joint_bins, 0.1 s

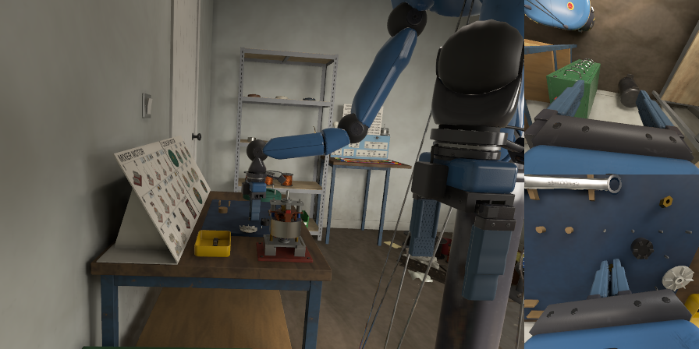R joints 3 16 64 0 -80 -14, 520 -241 24, 0 0 -100, -19 98 0, 9. L joints 48 9 106 0 -115 -48, 346 510 201, 0 0 -100, 0 100 0, 94. Torso joints 834. Base. Camera 589 848 350, -8 -98 -16, -100 7 6

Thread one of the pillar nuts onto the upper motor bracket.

128 127 133 128 124 128 1 128 128 128 128 128 128 255 128 128 128 128
